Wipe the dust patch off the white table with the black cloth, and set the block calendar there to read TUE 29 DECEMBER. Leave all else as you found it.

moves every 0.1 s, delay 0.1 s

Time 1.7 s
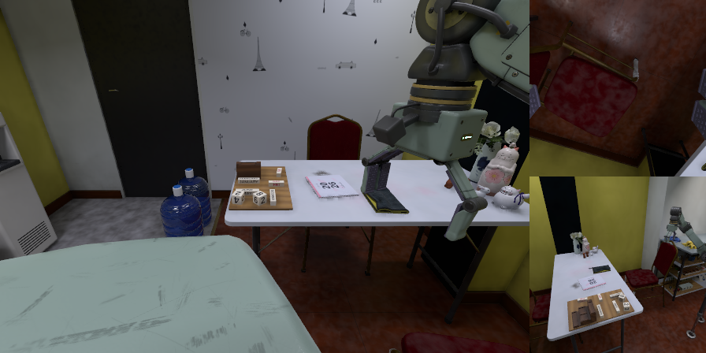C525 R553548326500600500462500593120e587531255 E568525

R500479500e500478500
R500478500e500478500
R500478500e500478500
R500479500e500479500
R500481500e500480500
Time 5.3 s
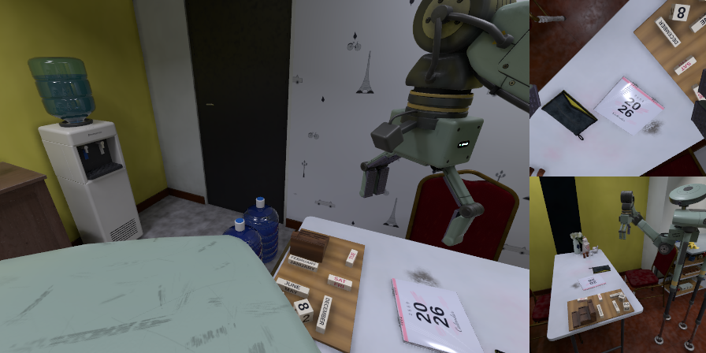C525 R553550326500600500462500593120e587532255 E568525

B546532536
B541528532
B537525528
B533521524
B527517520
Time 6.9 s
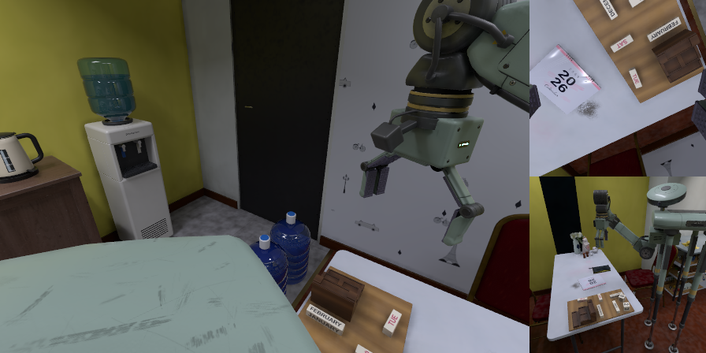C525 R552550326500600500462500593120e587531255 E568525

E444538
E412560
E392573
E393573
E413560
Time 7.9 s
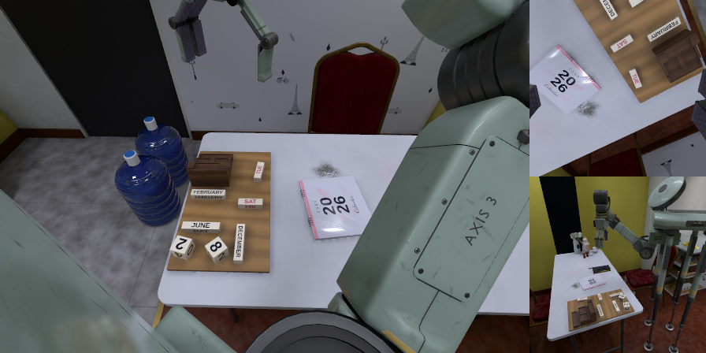C548 R487541342500600500416500555120e557523303 E533549

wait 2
R508505499500508500500
R518512498500517500500
R530520497500525500500
R537526496500529500470
R543530495500531500500
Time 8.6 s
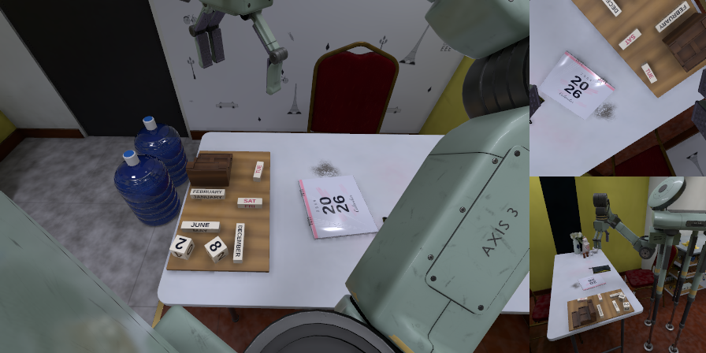C548 R494546341500600500430500572120e563524298 E533549

R547533495500531500500
R547533495500529500500
R547534495500528500500
R547534495500527500500e526512462
R547534495500526500500
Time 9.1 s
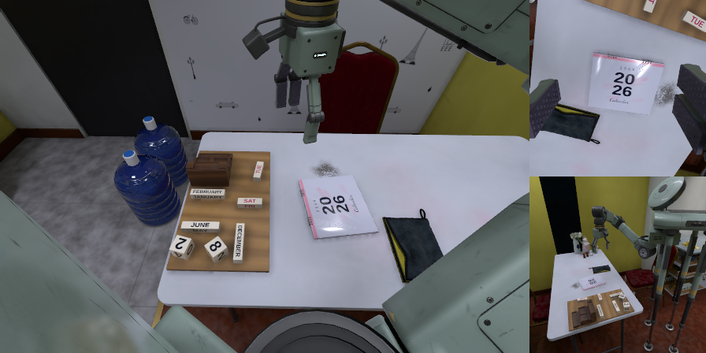C548 R518563338500600500478500598090e581530280 E533549

R547535494499525500500
R547535494499524500500
R547535495500525500500
R546534495500525500500
R546535495500525499500
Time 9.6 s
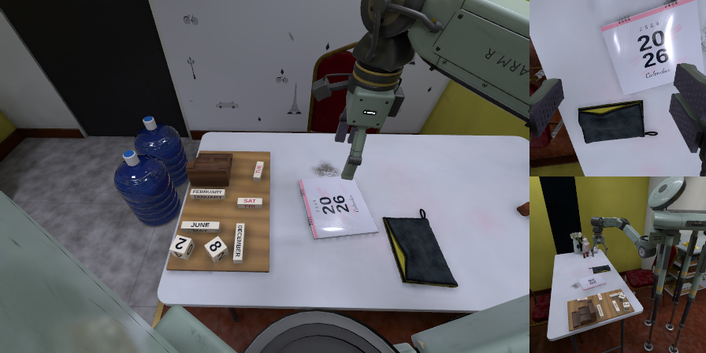C548 R543582335499600500525500597090e591538261 E533549

R546535495500524499500
R546535495500525499500
R546535495500526500500
R546535495501527500500
R545535495501528499500
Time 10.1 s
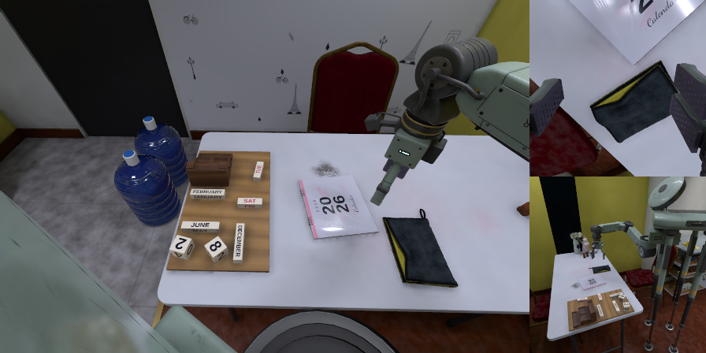C548 R568601333499600499566501575090e596546247 E533549

R545535495500530499500
R543534495500531499500
R540532495500532499500
R534527496500531499500
R526521497500528499500
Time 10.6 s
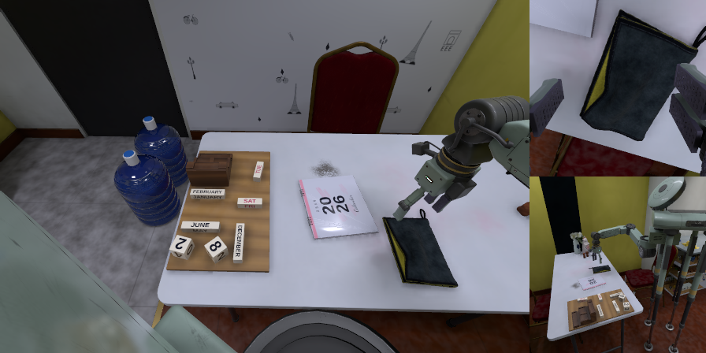C548 R591619330499600500596501528090e598553240 E533549

R518516498501523499500
R510509499501514500500
R503503500500505500500
hold
hold
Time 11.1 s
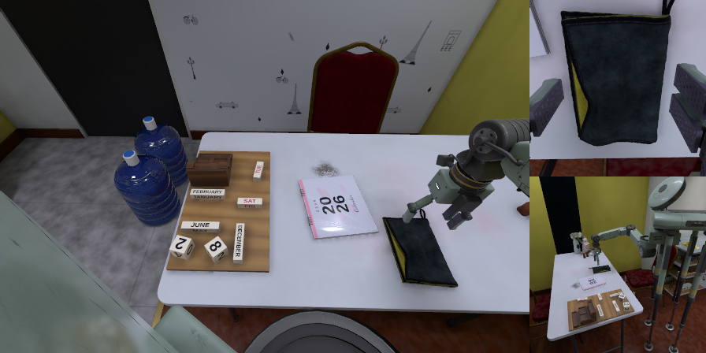C548 R600627329499600500600501494090e598555239 E533549

R499509490
R498519480500499500500
R498526473500498500500
R497528473
R498530480500499500500
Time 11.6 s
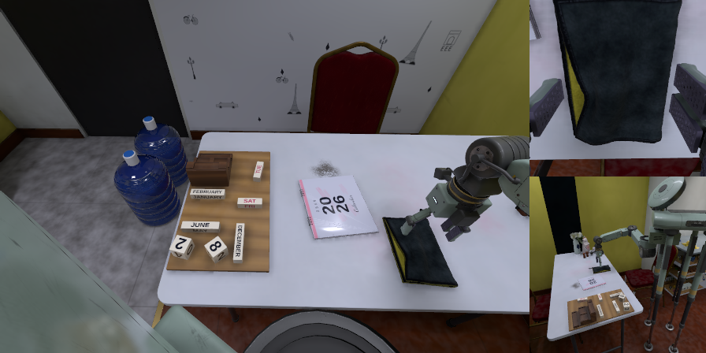C548 R599635320500600500600500496090e598559230 E533549

R499529489500499500500
R500522495
R499515498
R500506500
hold
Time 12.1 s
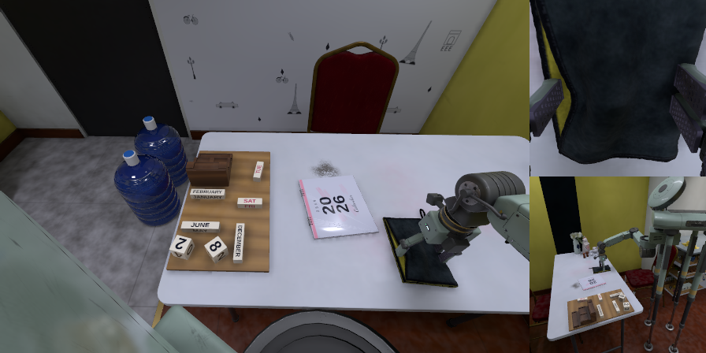C548 R598646316500600500600500497090e598563228 E533549

R500503500
hold
R499503500500500501490
R499501500500500501490
R500500500500500501490
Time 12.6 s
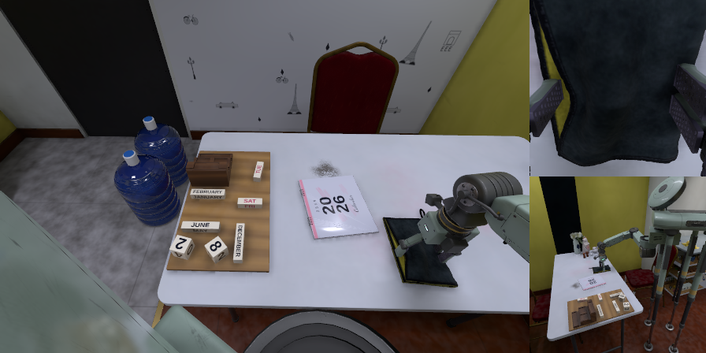C548 R599646316501600500600499497090e598563228 E533549

R500500500500500502490
R499500500500500502490
R499500500500500502490
R499501500500500501490
R499501500500500501490
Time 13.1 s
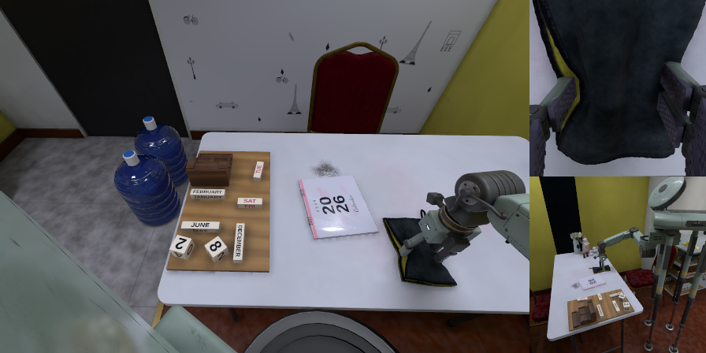C548 R599644316501600500600499497068e598562228 E533549

R499501500499500501490
R499502500499500501490
R499503500500500501490
R499503500500500502490
R499503500500500502490
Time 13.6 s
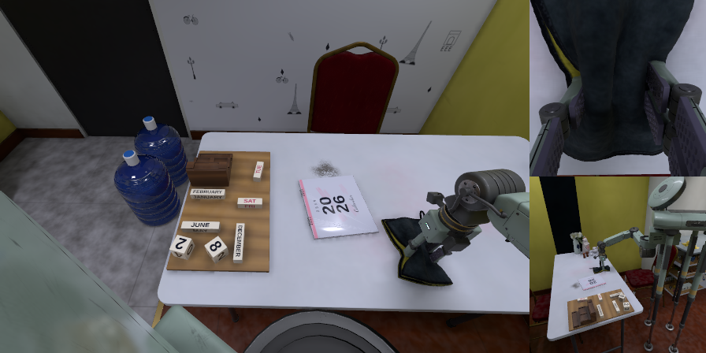C548 R599644316501600500600499497046e598562228 E533549

R499503500500500501490
R499501500500500501490
R499490500500500501490
R500476500500500501490
R500466500500500501490
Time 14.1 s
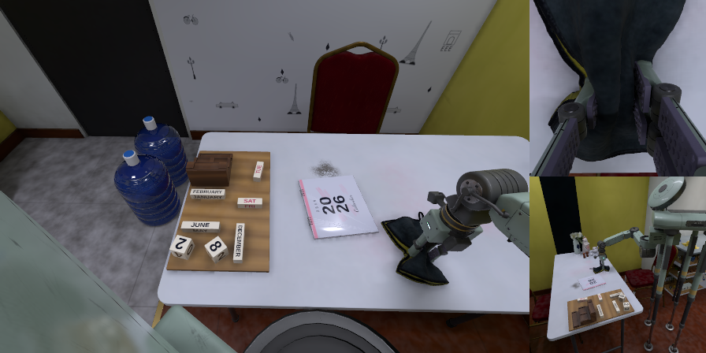C548 R598642316501600500600499497024e598561227 E533549

R500465500499500501490
R500478500499500500491
R500492501500500500492
R500499500500500500492
R500500500500500500492
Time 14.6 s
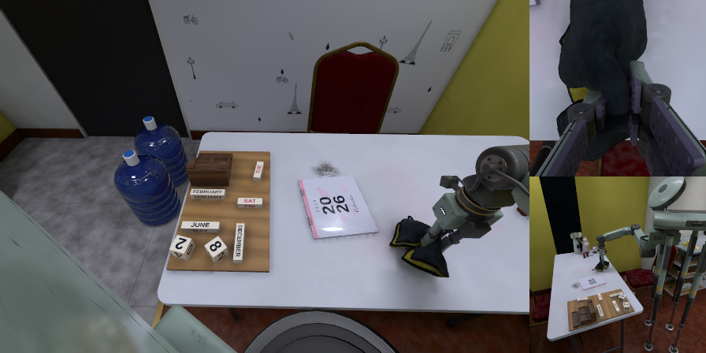C548 R598630316500600500600500497015e596555227 E533549

R500500500
hold
hold
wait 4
R494501513500508500500
R488501528500516500500
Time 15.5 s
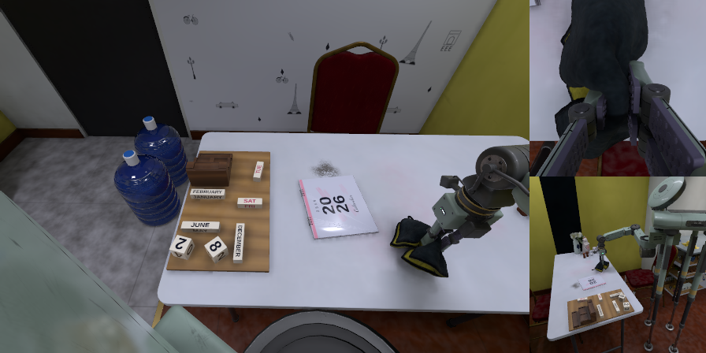C548 R598630316500600500600500496014e596555227 E533549

R482501540500522500500
R480502544500527500500
R479502546501529500500
R478501548501529500500
R478501548500529500500
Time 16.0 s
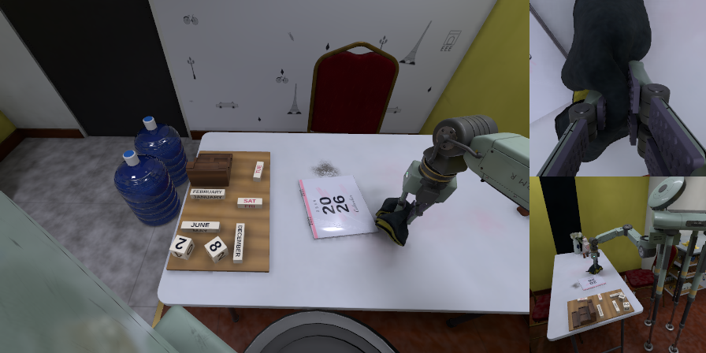C548 R588631339500600500589500454014e598554247 E533549

R479502548500529499500
R479502548501529499500
R479501546501529499500
R478501547501529500500
R478501548501529500500
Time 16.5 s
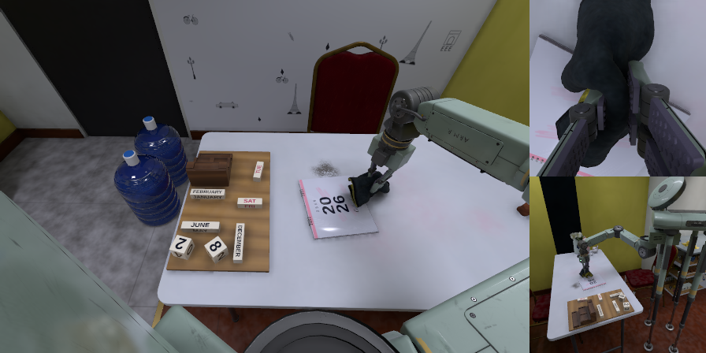C548 R576631366500600500550500414014e592554279 E533549

R478502548501529500500
R480505545500527500500
R485517533500521500500
R491529520501513499500
R497530508501506499500
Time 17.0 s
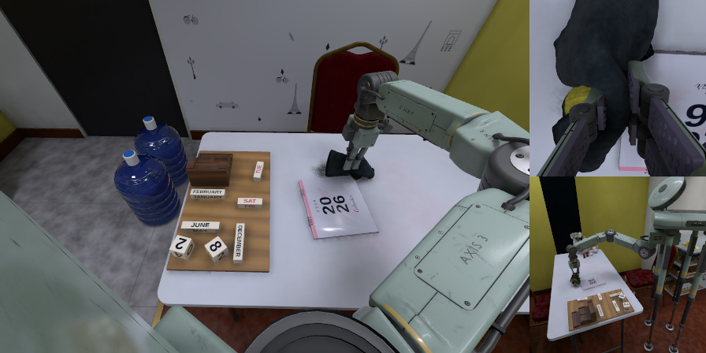C548 R567636385500600499514499401013e583558297 E533549

R500523502
R501513499
R500509498500501501500
hold
hold
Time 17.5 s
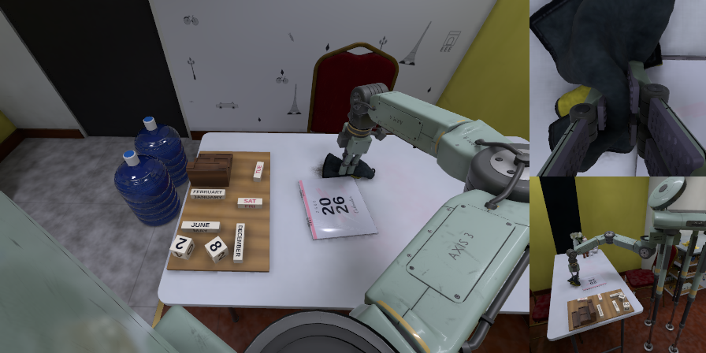C548 R567643387501600501510501401013e582562300 E533549

R486508497
R471508496
R459507495
R454507494
R452507495
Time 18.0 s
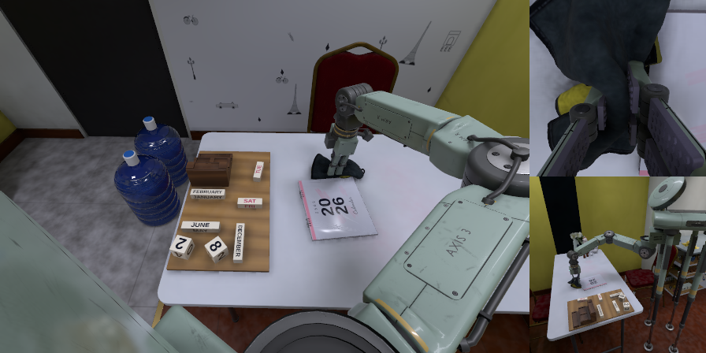C548 R555643386501600501510501401013e581561301 E533549

R458507498
R484507505
R513507511
R536507510
R546507507
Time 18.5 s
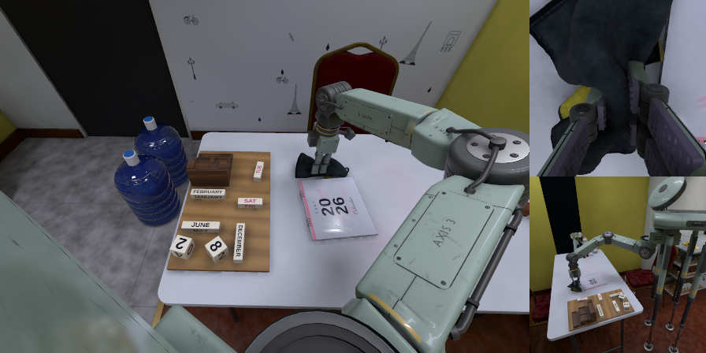C548 R547643389500600500510500401013e577560306 E533549

R546507508
R538507511
R509507510
R478507506
R458507501
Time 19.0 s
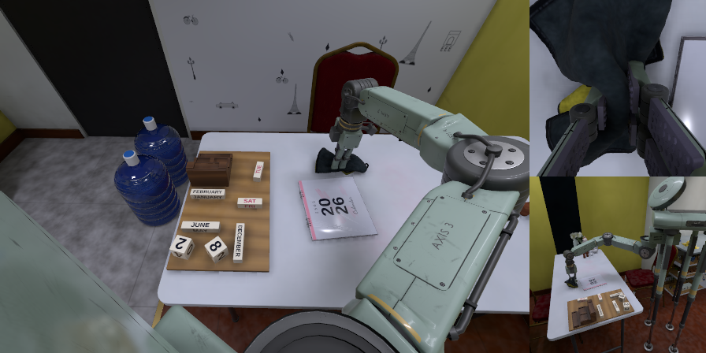C548 R560643394500600500510500400013e577564306 E533549

R454507498
R458507502
R470507507
R498507509
R527507508
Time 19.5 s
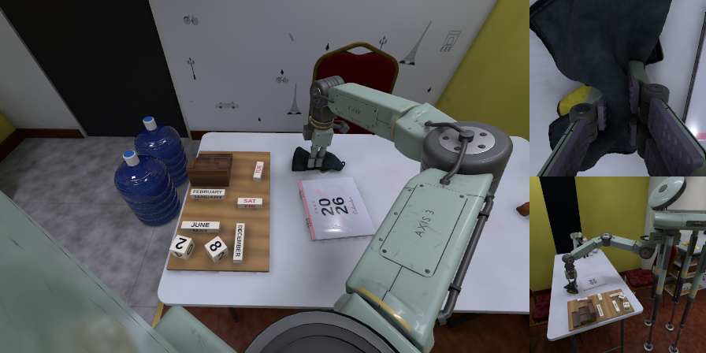C548 R542643396501600500510500401013e571562312 E533549

R545507507
R548505505
R540494503
R529481499
R521469489500494499500
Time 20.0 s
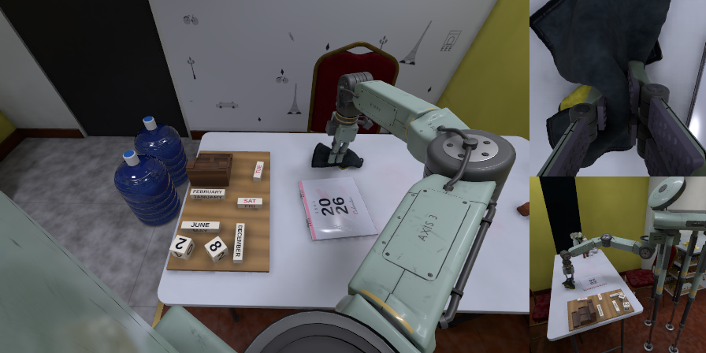C548 R561641399500600500510500401013e573565310 E533549

R518465476500488500500
R520477460500481500500
R522493450499475500500
R523501445499471500500
R523502443499470501500
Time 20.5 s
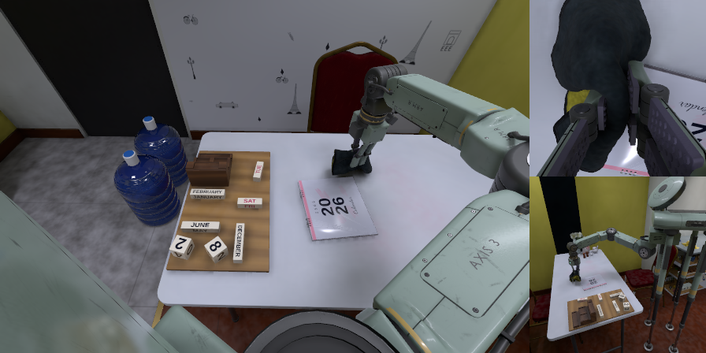C548 R572630381501600501539500408013e584556295 E533549

R524502443499470501500
R524501443499470500500e521500445
R524502444499471500500
R523502445499472501500
R524502443499471501500
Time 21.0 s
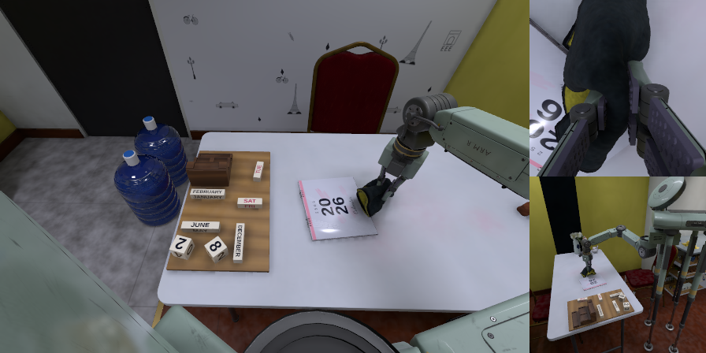C548 R584631351501600501579500439013e596554266 E533549

R523501444499471500500
R522501446499472500500
R522502447499472500500
R518502456500477500500
R514501467500482500500
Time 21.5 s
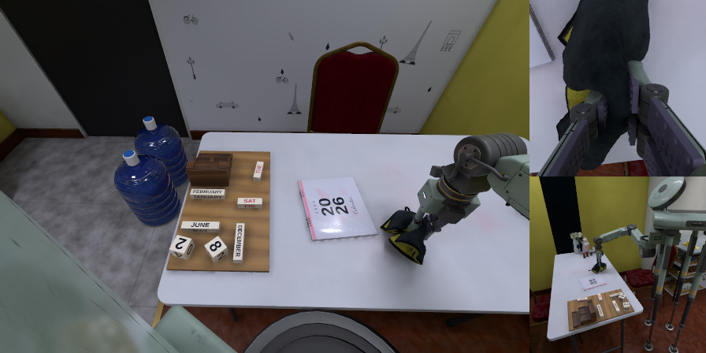C548 R596632323500600500599500485013e598554236 E533549

R508500482499490500500
hold
hold
R500501500500499500500
hold
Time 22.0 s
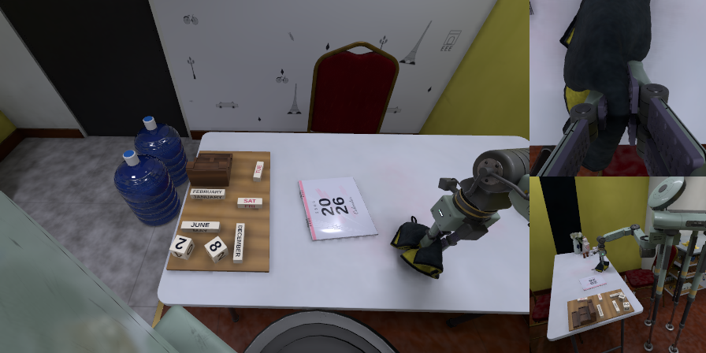C548 R598632316500600500600500496013e596555227 E533549

R500500500
hold
hold
R500500500500499501500
hold
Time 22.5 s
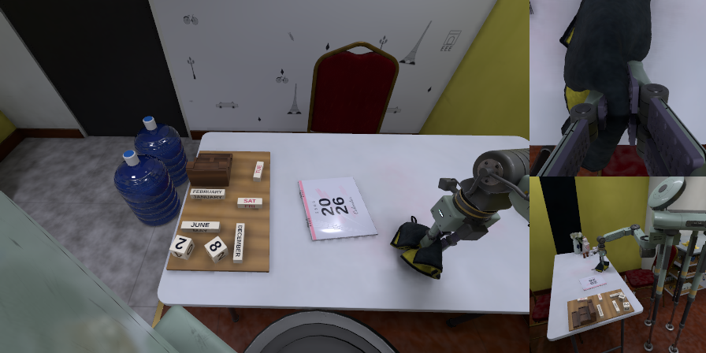C548 R598632316500600500600500497013e596555227 E533549

R500504500
R499514500
R499524500
R500527500
R500523500
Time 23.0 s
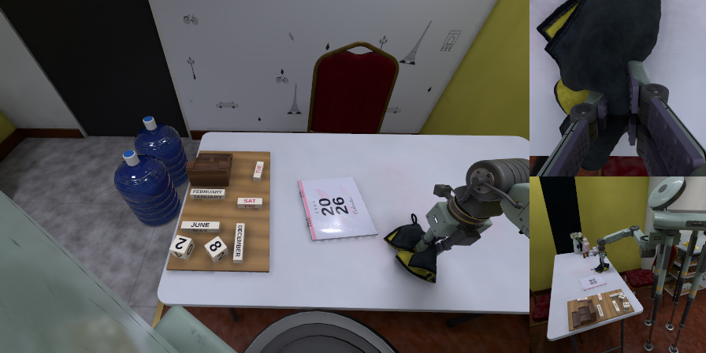C548 R598639316499600500600501497013e597558227 E533549

R500512500500500499500
hold
R500501500
hold
R500501500500499501540
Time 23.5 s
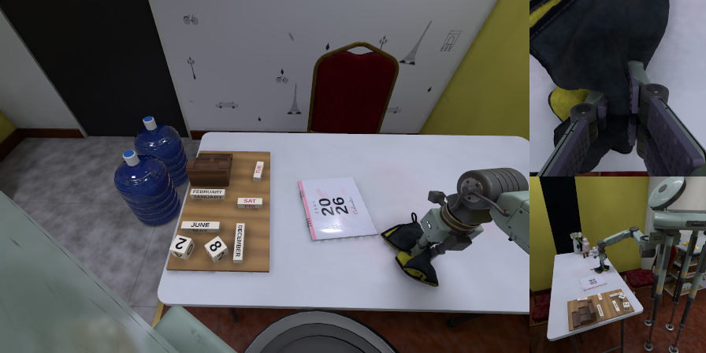C548 R598643316501600500600499497013e598560228 E533549

R500501500500499501540
R500501500500500500540
R500501500500500500538
hold
hold
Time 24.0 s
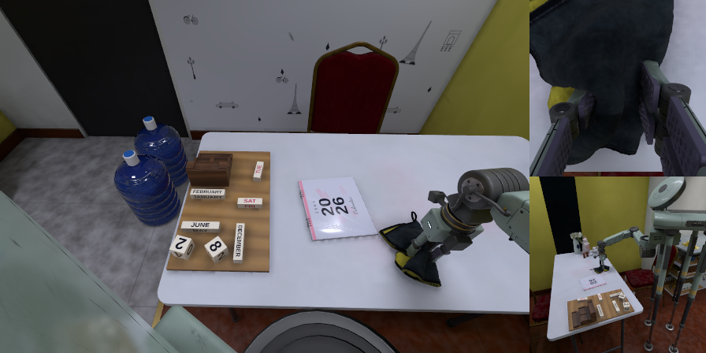C548 R598643316500600500600500497041e598561228 E533549

hold
hold
R500497500
R500487500
R500476500
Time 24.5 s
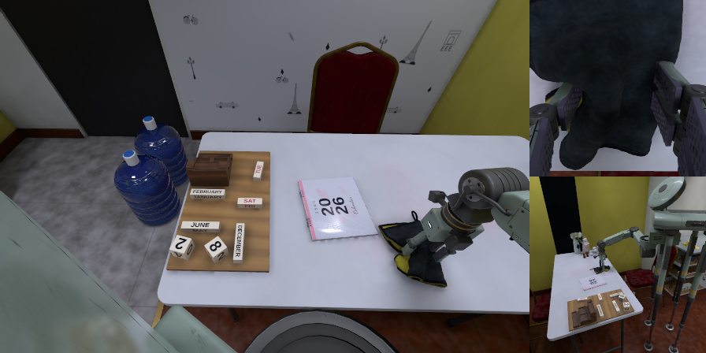C548 R598642316500600500600500497060e598560228 E533549

R500465500
R500457500
R500452500
R500451500
R500458500
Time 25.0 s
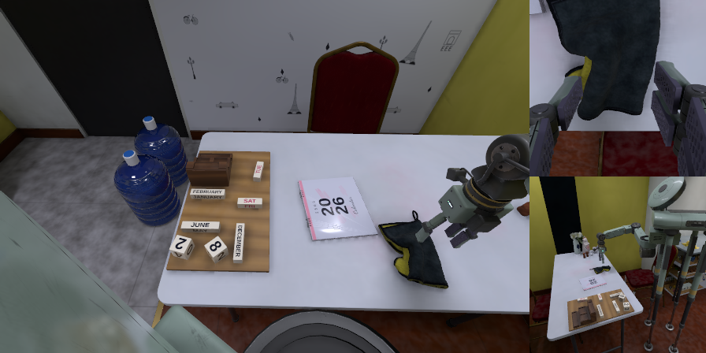C548 R598621316500600500600500497060e595551226 E533549

R500469500
R501484500
hold
hold
hold
hold
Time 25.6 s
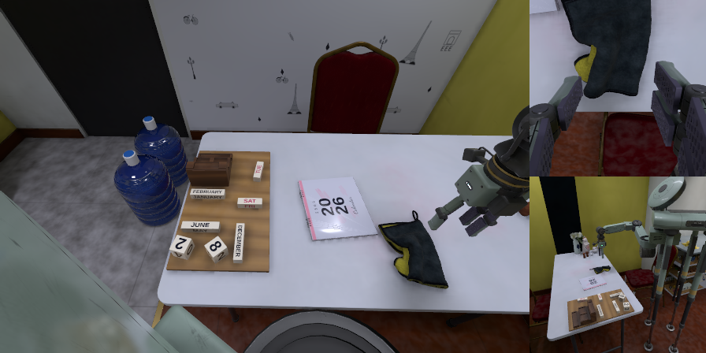C548 R598610316500600500600500497060e593545226 E533549

hold
B499501499
B497503497
R499500500 B496506496
B495508494
B494510493
B492512491
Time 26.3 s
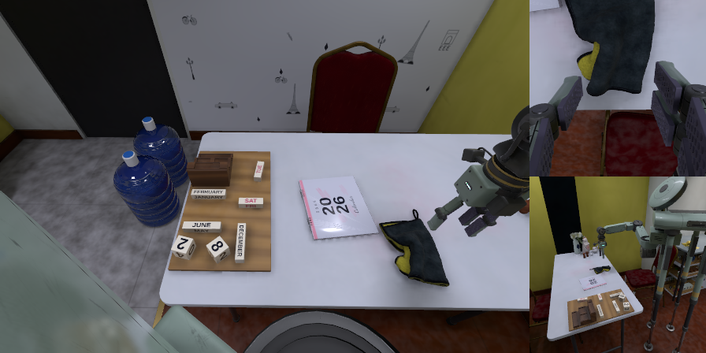C548 R598610316500600500600500497060e593545226 E533549

B491515489
B489516488
B488518486
B487520485
B486523484
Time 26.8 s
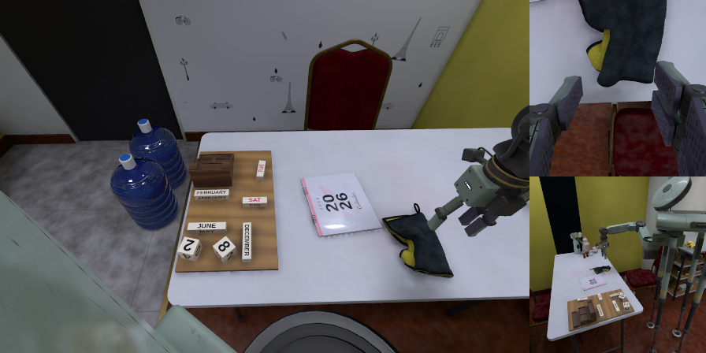C548 R598610316500600500600500497060e592545225 E533549

B484525482
B483527480
B482528479
B482529478
B481531477
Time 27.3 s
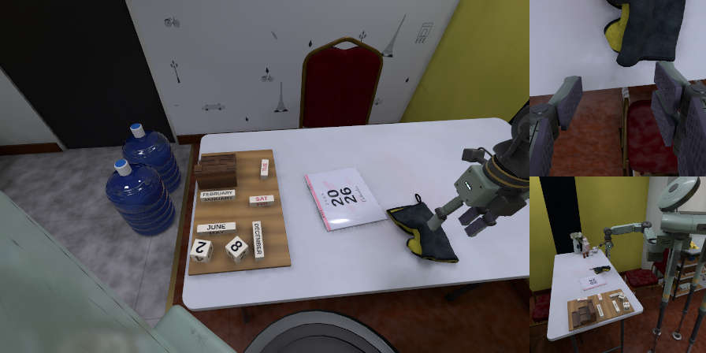C548 R598610316500600500600500497060e593545226 E533549

B479534475
B478535475
B477537473
B476538472
B475539471
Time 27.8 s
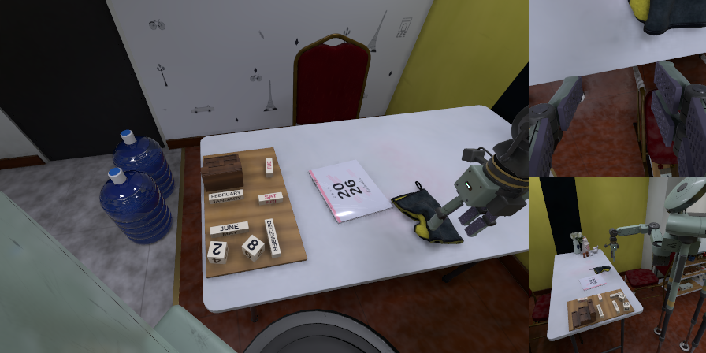C548 R598610316500600500600500497060e593545226 E533549

B474542470
B474543469
B474543468
B473544468
B473544468
